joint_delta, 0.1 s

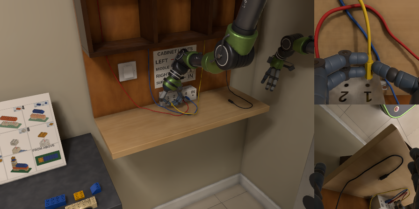R joints 2 -15 106 -4 -56 -140, 430 -187 80, 4 35 -94, -83 53 16, 126, tips 0 -75 146, 12 74 147, -12 74 147. L joints 0 13 65 -41 -80 -85, 534 292 22, -1 0 -100, 5 100 0, 5, tips 0 15 127, 12 -7 129, -12 -8 130. Torso joints 845. Base. Camera -464 768 590, 83 -33 -45, -39 -92 -4

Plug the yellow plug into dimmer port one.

L499523470499505506495t500492495i500507497m500508496 B500500500
